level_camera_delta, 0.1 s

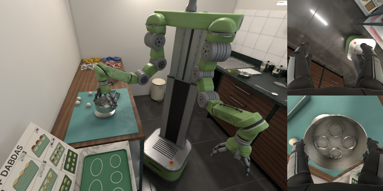R -255 592 815, 0 100 -1, 84 -1 -55, 126, tips 18 -81 143, 18 84 141, -18 84 141, -18 -82 142. L 439 625 398, 0 100 0, -79 0 61, 126, tips 18 74 147, 18 -74 147, -18 -74 147, -18 74 147. Base. Camera 708, 2 54 84, 100 -3 0

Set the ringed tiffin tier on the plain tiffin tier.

R490492566501500500500t500506502i500489505m500490505r500510505 L500500500 B500500500
